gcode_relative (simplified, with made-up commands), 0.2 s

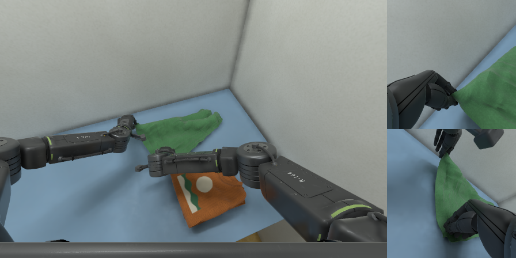R 441 123 813, -3 -1 -100, 100 1 -3, 0, tips 11 38 105, 19 41 105, 2 38 106, -11 38 102, -23 40 92. L 593 274 866, 37 5 -93, -92 -15 -37, 0, tips 10 -35 105, 21 -38 104, 2 -43 106, -11 -38 103, -23 -39 92. Base. Head 0 54. Camera 126 2 1499, 58 0 -82, 0 -100 0

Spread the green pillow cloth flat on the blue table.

T1 G91 G1 X0.9 Y-0.1 Z2.2
